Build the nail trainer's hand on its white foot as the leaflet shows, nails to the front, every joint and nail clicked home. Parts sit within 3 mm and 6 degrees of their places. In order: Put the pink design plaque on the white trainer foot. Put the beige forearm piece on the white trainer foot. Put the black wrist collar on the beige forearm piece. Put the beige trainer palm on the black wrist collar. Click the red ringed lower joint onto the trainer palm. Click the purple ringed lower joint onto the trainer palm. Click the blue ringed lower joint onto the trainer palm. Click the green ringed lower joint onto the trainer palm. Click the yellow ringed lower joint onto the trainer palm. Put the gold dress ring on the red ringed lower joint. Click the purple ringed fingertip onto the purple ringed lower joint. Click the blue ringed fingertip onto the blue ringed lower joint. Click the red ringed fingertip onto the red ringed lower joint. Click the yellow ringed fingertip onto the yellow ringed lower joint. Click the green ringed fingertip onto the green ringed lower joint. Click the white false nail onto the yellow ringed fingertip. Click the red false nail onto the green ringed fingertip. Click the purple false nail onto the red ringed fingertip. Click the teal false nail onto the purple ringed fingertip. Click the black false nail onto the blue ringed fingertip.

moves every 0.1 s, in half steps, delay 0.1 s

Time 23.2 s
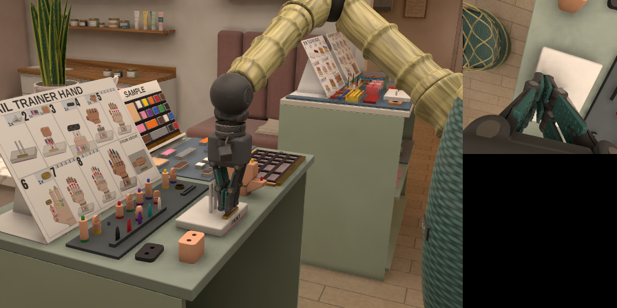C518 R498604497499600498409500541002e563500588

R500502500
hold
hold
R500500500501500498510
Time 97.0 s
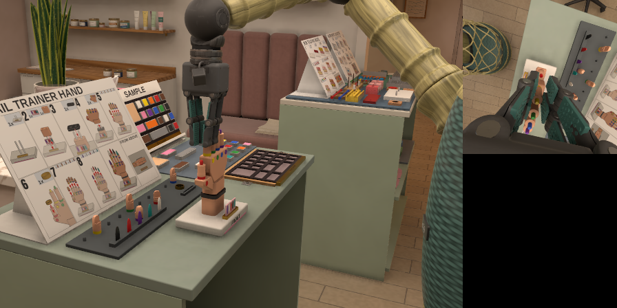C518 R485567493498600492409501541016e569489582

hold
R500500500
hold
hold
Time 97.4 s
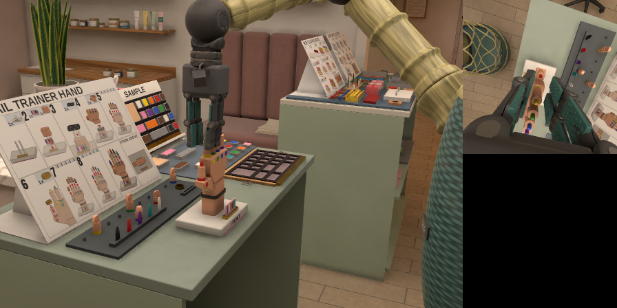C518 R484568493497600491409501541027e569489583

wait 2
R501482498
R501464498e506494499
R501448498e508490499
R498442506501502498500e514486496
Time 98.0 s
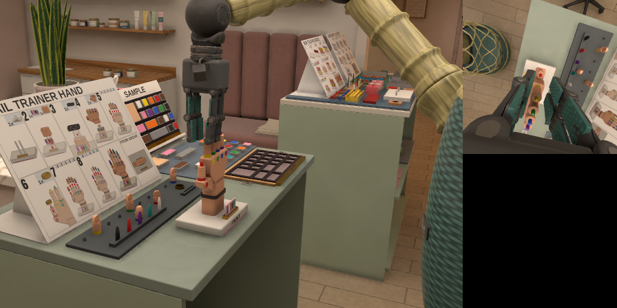C518 R485564493497600491409501541027e569488583

R485448534501520498500e521484499
R473464563503540500503e526486505
R465496582504550498500e521492509
R464528584504552498500e513502510
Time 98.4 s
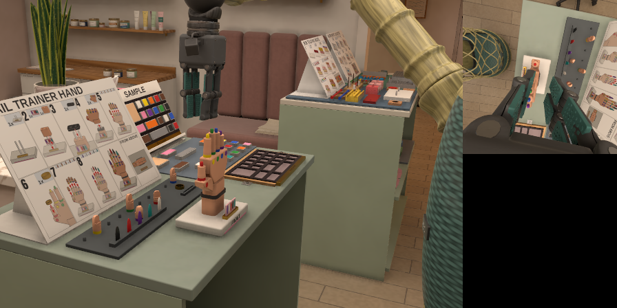C518 R482554500497600493416501555028e574485583

R464552578504550498500e504508511
R467562574504548498500e497512510
R471570569504544498500e493514509
R473574566502540497500e488516508
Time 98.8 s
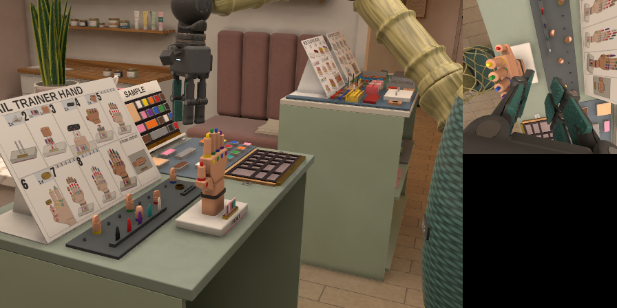C518 R474563518497600496442501582030e575487586

R473574563502540497500e487518507
R472574564504540498503e484520508
R473574563504540498500
R474574561501540498500
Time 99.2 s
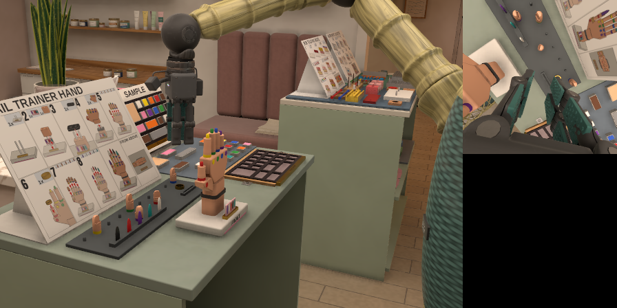C518 R468579532498600499470501595030e572491588

R477570555501536498500
R482562545501528498500e481524505
R489550524503516500500e485522506
R495536509502506501500e489514504
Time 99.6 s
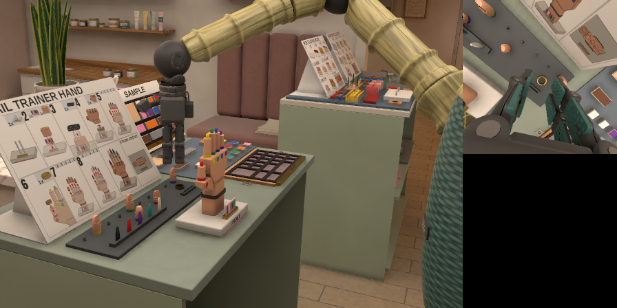C518 R463594544500600499496501600033e567496588

R501518498
hold
hold
hold
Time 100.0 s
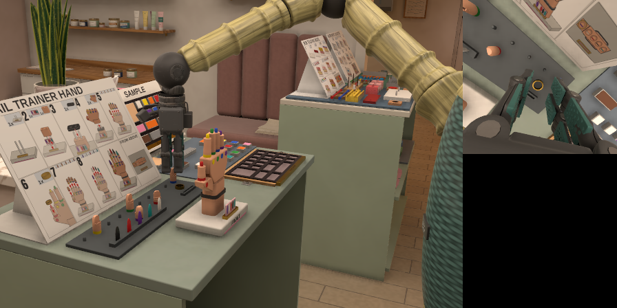C518 R463600545500600500499500600033e566498589

R497516500
R497532500
R498544499
R498544499
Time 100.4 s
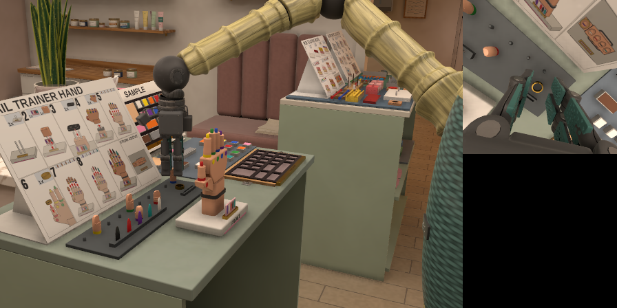C518 R462603546500600500499500600033e565499589

R500538500
R501528498e491516505
R501514498
hold
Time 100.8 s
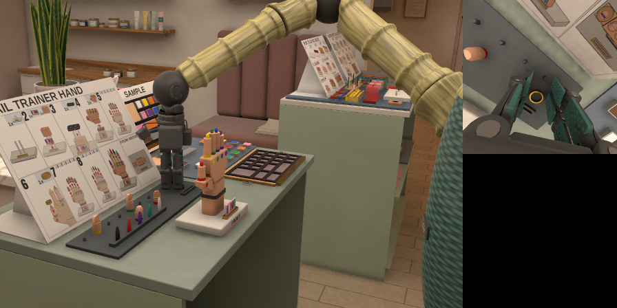C518 R462611546500600500499500600033e562502589

hold
R500500497500500500467
hold
R500500500
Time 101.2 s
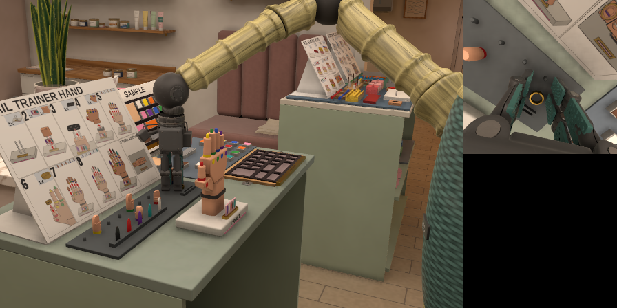C518 R462612545500600500499500600032e562502589

hold
hold
hold
R500480500
R502456494500498500500
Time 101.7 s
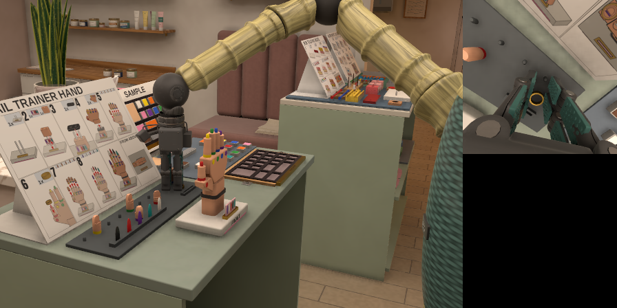C518 R462612546500600500499500600023e562502589

R508432471500486500500
R516418444500472500500e517472488
R521408425501462498500e517470485
R525404417501456498500e513466480
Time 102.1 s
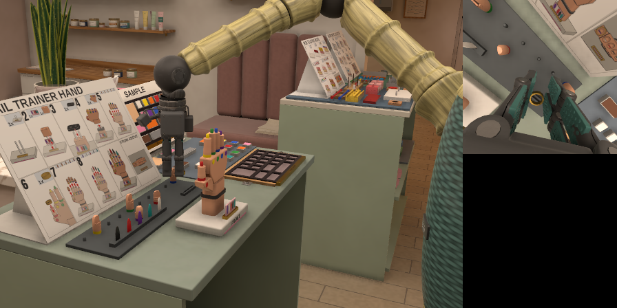C518 R464599539499600500488500599023e565497588

R526402413500454500500e510466477
R525402410498454499500e509468476
R526402413498454499500e504470472
R525404410498454499500e502472471
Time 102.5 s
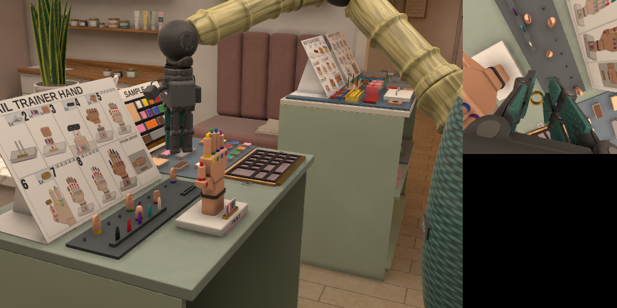C518 R469577521499600500456499590023e568489583

R527412404498450499500e495474468
R529426396501446498500e486478463
R530462391500442500500e474488462
R530502394498444499500e465500464
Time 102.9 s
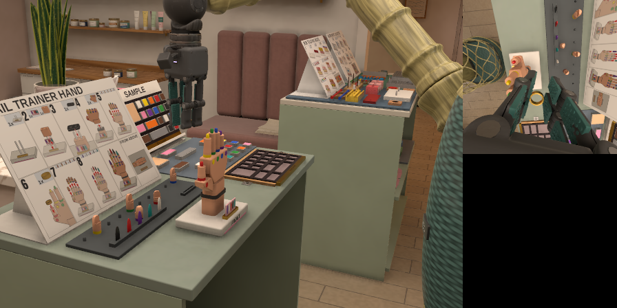C518 R475558500499600500426499567023e568483576

R522540423498460499500e462514477
R511566457498478499500e466522491
R504564482e476522501
R502546494
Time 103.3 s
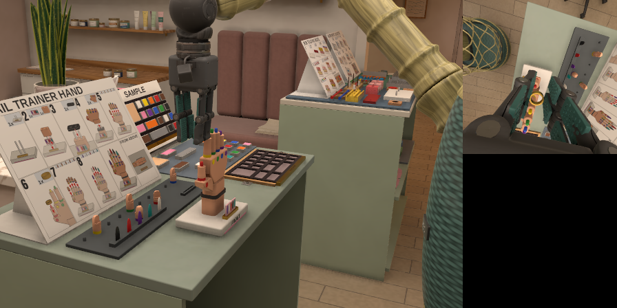C518 R480565484500600501409500541023e561485570

R501520498
R501506498500498500500
R500500500
hold
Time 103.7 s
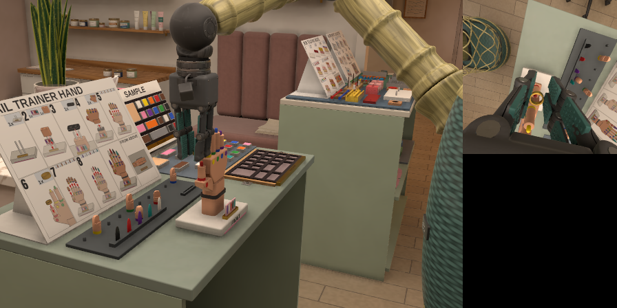C518 R480571483500600500409500540023e558487571

R500500500
R502504501508500496500
R503510502515500494500
R502512501521500493500
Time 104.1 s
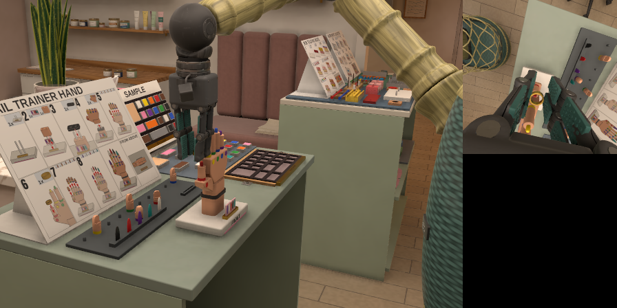C518 R480571483501600502408500540023e558486569

R500512503522502492500
R502514504520502491500
R503516502519500492500
R502518501512500494500e483500476
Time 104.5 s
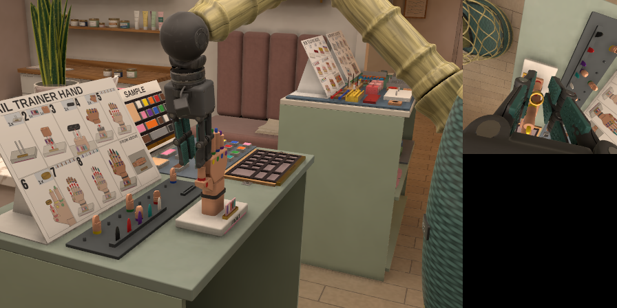C518 R481574484508598516409500541023e554483560

R500518500e487508494
R502516501e493508502
R502512501499500502500
R502506501498500503500
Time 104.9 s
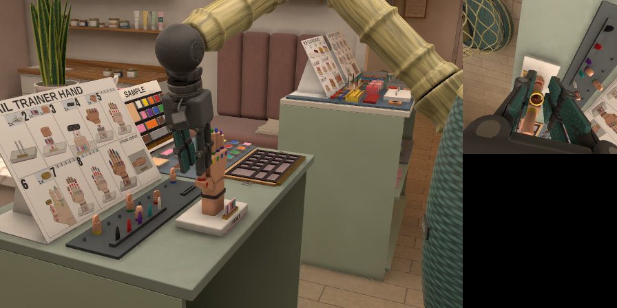C518 R481578484510597522409500541023e551484557

R503502502495500503500
R502500504493500502500
R500500503493500502500
R500500500492500504500
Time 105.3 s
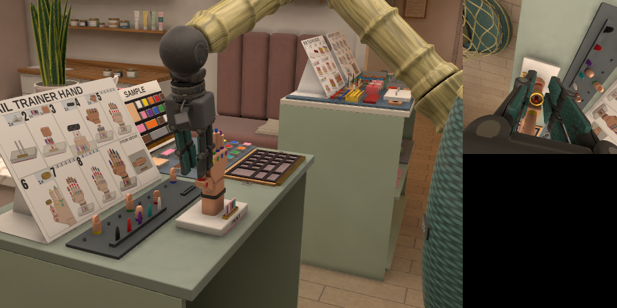C518 R481579485508598519409500541023e552484560

R500500500492500504500
R502498501492500504500
R502500501492500504500
R502500501492500504500
